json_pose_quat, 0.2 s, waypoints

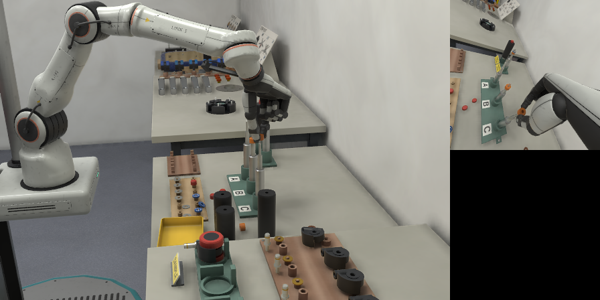R 684 -151 240, 0 0 -100, 66 75 0, 6, tips 22 48 176, 23 85 177, 10 64 89, -14 60 79, -31 59 73. Base. Camera 425 -1483 701, 11 93 -35, 99 -13 -3
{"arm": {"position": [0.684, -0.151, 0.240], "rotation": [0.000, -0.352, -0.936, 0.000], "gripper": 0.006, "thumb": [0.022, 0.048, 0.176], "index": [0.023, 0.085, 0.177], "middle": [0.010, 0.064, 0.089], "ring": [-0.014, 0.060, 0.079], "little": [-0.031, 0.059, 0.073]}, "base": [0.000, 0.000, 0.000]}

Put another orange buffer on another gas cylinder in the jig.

{"arm": {"position": [0.684, -0.151, 0.236], "gripper": 0.000, "thumb": [0.023, 0.057, 0.174], "index": [0.024, 0.076, 0.175], "middle": [0.010, 0.063, 0.089], "ring": [-0.015, 0.061, 0.080], "little": [-0.030, 0.059, 0.073]}}
